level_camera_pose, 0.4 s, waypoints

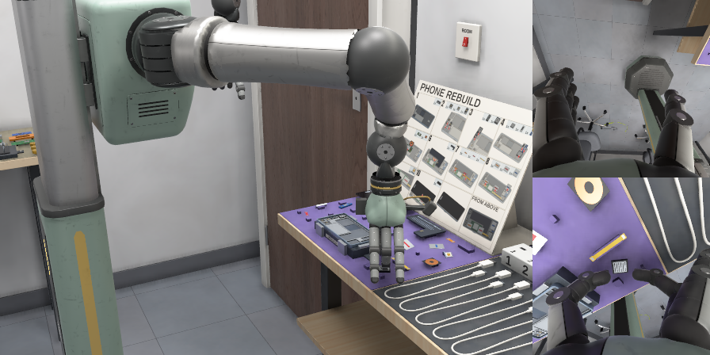R 209 613 1180, -1 100 -7, -12 -7 -99, 28, tips 0 -24 129, 23 103 129, 0 22 130, -23 100 131. L -112 377 1775, 0 100 0, 40 0 -92, 126, tips 0 76 145, 23 -74 147, 0 -74 147, -23 -74 147. Base. Camera 632, -2 34 94, 100 4 0
R552653545499600493488493401028t500500500i500500500m500500500r500500500 L472594694500600500540500408126t500500500i500500500m500500500r500500500 B500500500

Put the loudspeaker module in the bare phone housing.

R552657545499600493488493401029r500503497
